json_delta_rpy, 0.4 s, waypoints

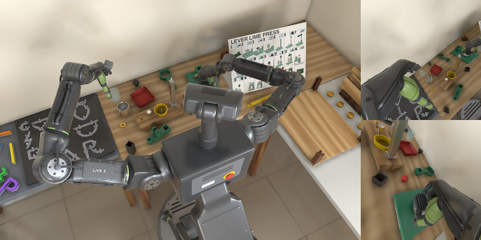R 487 -240 72, 0 0 -100, 76 64 0, 27, tips 16 18 107, 16 77 108, 6 45 64, -10 43 57, -22 42 52. L 398 227 412, -6 -25 -97, -96 27 0, 96, tips 15 12 123, 21 -106 124, 4 -106 125, -13 -107 122, -28 -104 102. Base. Camera -429 274 1309, 52 -21 -83, -41 -91 -3

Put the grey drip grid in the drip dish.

{"right": {"position": {"x": 21.0, "y": -17.9, "z": -27.7}, "rotation": {"roll": -0.2, "pitch": -0.3, "yaw": -0.1}, "grip": 0.13, "thumb": {"thumb_x": -0.2, "thumb_y": 6.8, "thumb_z": -2.0}, "index": {"index_x": 1.2, "index_y": -9.0, "index_z": -3.0}, "middle": {"middle_x": 0.0, "middle_y": 0.0, "middle_z": -0.1}, "ring": {"ring_x": 0.0, "ring_y": 0.1, "ring_z": -0.3}, "little": {"little_x": 0.3, "little_y": 0.0, "little_z": 0.0}}, "left": {"position": {"x": 0.1, "y": 0.0, "z": -0.1}}, "base": {"forward": 0.0, "left": -0.1, "turn_left": 0.0}}
